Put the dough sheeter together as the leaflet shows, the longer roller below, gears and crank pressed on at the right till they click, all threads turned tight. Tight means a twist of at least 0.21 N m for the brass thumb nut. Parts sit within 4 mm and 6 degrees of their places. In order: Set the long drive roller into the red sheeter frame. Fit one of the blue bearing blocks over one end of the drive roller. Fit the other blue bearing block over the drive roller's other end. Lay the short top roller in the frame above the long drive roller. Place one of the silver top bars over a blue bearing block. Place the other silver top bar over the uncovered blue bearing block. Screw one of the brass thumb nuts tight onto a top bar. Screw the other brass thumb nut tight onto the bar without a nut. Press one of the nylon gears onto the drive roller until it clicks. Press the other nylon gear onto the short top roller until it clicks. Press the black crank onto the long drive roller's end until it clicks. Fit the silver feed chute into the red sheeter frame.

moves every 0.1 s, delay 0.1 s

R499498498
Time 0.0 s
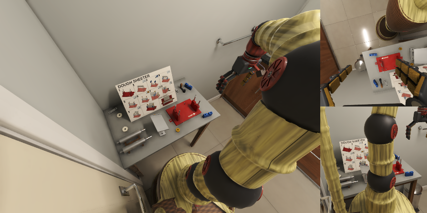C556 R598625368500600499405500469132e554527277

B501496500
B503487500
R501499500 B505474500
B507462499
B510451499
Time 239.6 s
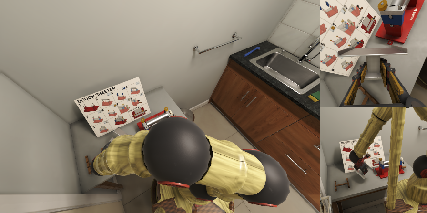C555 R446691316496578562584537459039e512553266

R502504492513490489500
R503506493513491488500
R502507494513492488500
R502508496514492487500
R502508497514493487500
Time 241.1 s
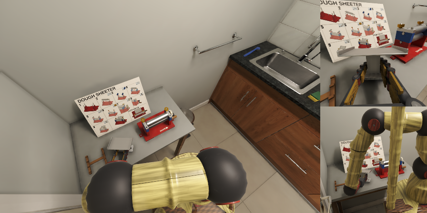C555 R447702312501538593600499499039e484578253

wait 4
R502499500
R502501500500500501500
R502503500
R501504499
R501504499
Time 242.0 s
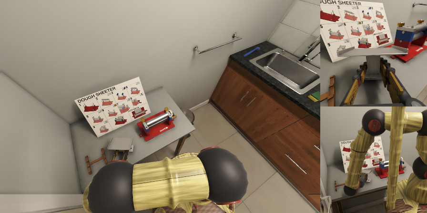C555 R447703312501538592600500499039e484579253

R501504499
R502497499
hold
hold
R501498500
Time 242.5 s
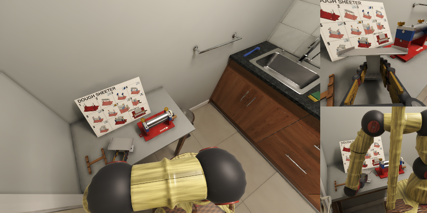C555 R447704312500538592600500500039e483579253

hold
hold
R501498499500500501540
R501498499500500501540
R501498499500500501540
R501498499500500501540
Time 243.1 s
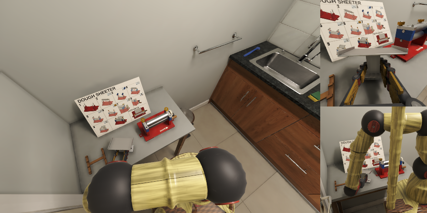C555 R447704312501538592600500499039e483580253

R502498499500500500540
R502499499500500500540
R501499500500500500540
R501499500500500500540
R501498500500500500540
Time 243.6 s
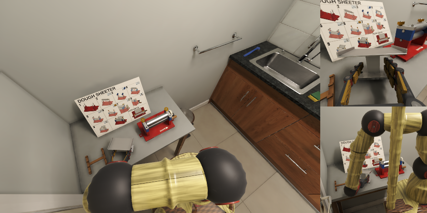C555 R447704312501538592600500499078e483580253

R501498499500500500540
R501498499500500501540
R502498499500500501532
hold
hold
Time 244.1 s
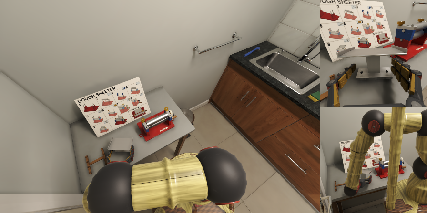C555 R447704312500538592600501499118e484579253

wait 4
R501498499
hold
R501498497499500500500
R501496493496500500500
R501494488492500500500
